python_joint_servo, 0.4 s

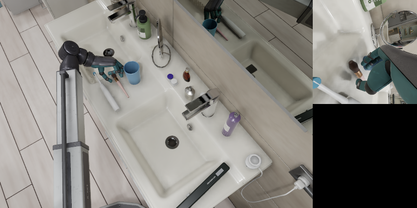R joints -14 97 258 130 101 -131, 764 22 28, -37 -35 -86, 60 -80 7, 37, tips 15 22 122, 24 74 123, 6 74 123, -9 32 78, -19 32 70. Torso joints 518. Camera 166 -280 985, 44 10 -89, 10 -99 -6
arm.servo_j([-0.238, 1.694, 0.258, 2.267, 1.769, -2.286])
arm.gripper.move(0.037)
arm.move_thumb(0.015, 0.022, 0.122)
arm.move_index(0.024, 0.074, 0.123)
arm.move_middle(0.006, 0.074, 0.123)
arm.move_ring(-0.009, 0.032, 0.078)
arm.move_little(-0.019, 0.032, 0.070)
torso.move(0.518)

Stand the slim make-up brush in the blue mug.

arm.servo_j([-0.237, 1.680, 0.257, 2.269, 1.759, -2.276])
arm.gripper.move(0.038)
arm.move_ring(-0.009, 0.032, 0.077)
arm.move_little(-0.017, 0.033, 0.070)
